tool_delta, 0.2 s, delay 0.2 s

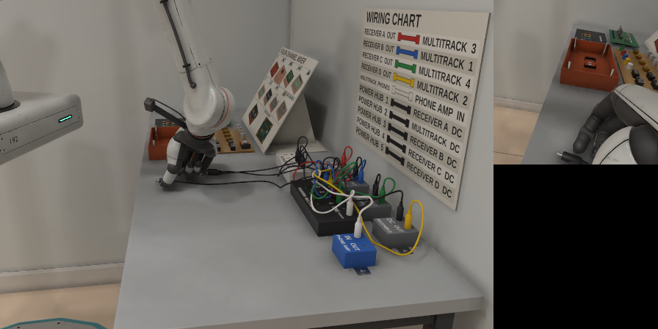R -196 422 1036, -42 91 2, 5 0 100, 4, tips 25 48 154, 25 85 157, 8 62 105, -14 57 94, -30 55 84. Base. Camera 422, 0 34 94, 100 0 0

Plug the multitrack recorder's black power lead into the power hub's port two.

R500500500500500500496t500507500i502492500m500500499r500500500l500500500 B500500500
